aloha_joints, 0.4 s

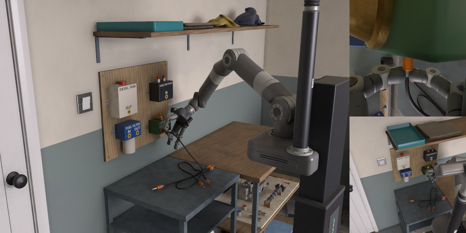R joints 20 57 0 78 39 82 13, 736 3 1004, 23 81 -55, 6 -57 -82, 2, tips 0 -14 157, 30 107 171, 0 10 159, -30 107 171. Torso joints 847. Camera -529 1396 1600, 63 -73 -26, -76 -65 -1
[0.345, 1.001, 0.000, 1.364, 0.687, 1.438, 0.220, 0.01, 0.000, -0.014, 0.157, 0.030, 0.107, 0.171, 0.000, 0.010, 0.159, -0.030, 0.107, 0.171, 0.847]

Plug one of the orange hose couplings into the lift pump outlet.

[0.345, 1.001, 0.000, 1.364, 0.687, 1.437, 0.220, 0.04, 0.000, -0.021, 0.158, 0.030, 0.120, 0.160, 0.000, 0.017, 0.159, -0.030, 0.120, 0.160, 0.847]
